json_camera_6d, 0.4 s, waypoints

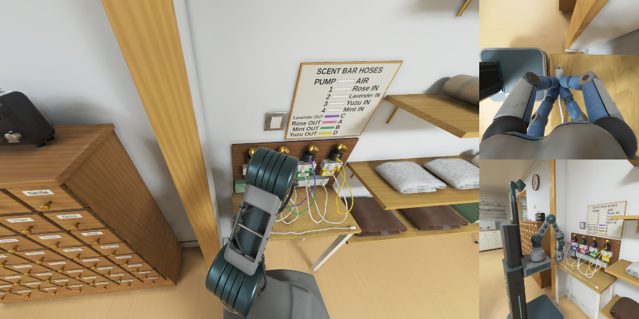R 41 352 771, -26 74 62, 61 -37 70, 7, tips 0 -14 157, 16 0 157, 0 12 159, -10 0 158. Base. Camera 809, 0 -75 -66
{"arm": {"position": [0.041, 0.352, 0.771], "rotation": [-0.751, -0.561, 0.350, 0.606, -0.372, 0.703], "gripper": 0.007, "thumb": [0.000, -0.014, 0.157], "index": [0.016, 0.000, 0.157], "middle": [0.000, 0.012, 0.159], "ring": [-0.010, 0.000, 0.158]}, "base": [0.000, 0.000, 0.000]}

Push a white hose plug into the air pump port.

{"arm": {"position": [0.046, 0.340, 0.761], "rotation": [-0.731, -0.605, 0.316, 0.587, -0.320, 0.743], "gripper": 0.000, "thumb": [0.000, -0.006, 0.152], "index": [0.003, 0.000, 0.150], "middle": [0.000, -0.007, 0.148], "ring": [0.007, 0.000, 0.148]}, "base": [0.000, 0.000, 0.000]}
